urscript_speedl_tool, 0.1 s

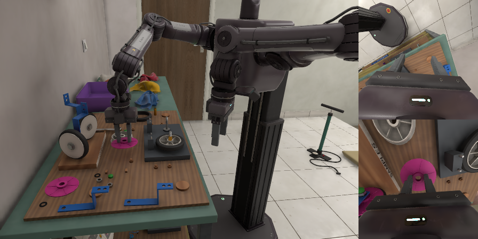R -200 443 820, 4 100 -6, 100 -4 -2, 30. L 132 347 673, 0 100 0, -43 0 -90, 70. Base. Camera 531, 1 40 92, 100 -2 0

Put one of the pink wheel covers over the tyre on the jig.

speedl(in_tool([0.047, 0.201, -0.105, 0.08, 0.08, 0.00]), a=5) # right
rq_move(255) # right
speedl(in_tool([0.001, -0.003, -0.001, 0.00, 0.00, 0.00]), a=5) # left
rq_move(93) # left
set_base([0.000, 0.000, 0.00])
